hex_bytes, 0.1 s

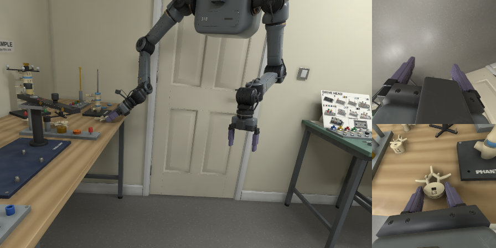R -399 372 1191, -74 64 -19, -24 0 97, 53. L 276 329 860, 9 99 -6, -79 11 61, 94. Base. Camera 1213, 3 29 96, 99 -11 0

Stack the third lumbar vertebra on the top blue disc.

8008008008008008009B3800800800800800800000800800800
